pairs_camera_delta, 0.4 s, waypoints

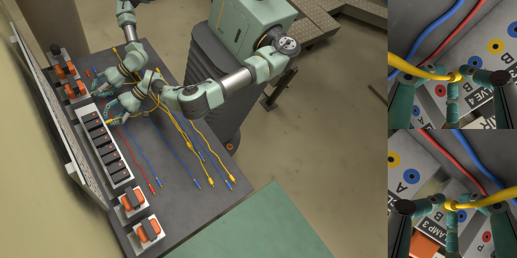R -430 -162 1058, -81 55 19, 55 83 -9, 24, tips 0 -20 147, 17 10 146, -18 10 146. L -345 -37 1007, -74 66 16, 49 68 -54, 24, tips 0 20 146, 17 -10 147, -18 -10 147. Base. Camera 962, 15 -47 -87

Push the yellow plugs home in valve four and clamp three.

R: position x=-2 y=+0 z=-1 rotation rx=-4.1 ry=-12.0 rz=+3.7 grip=+1 index index_x=+0 index_y=+0 index_z=+0 middle middle_x=+0 middle_y=+0 middle_z=+0 | L: position x=-1 y=+1 z=-1 rotation rx=-10.1 ry=-8.6 rz=+4.6 grip=-1 thumb thumb_x=+0 thumb_y=+0 thumb_z=+0 index index_x=+0 index_y=+0 index_z=+0 middle middle_x=+1 middle_y=+0 middle_z=+0 | base forward=+0 left=+0 turn_left=+0.0
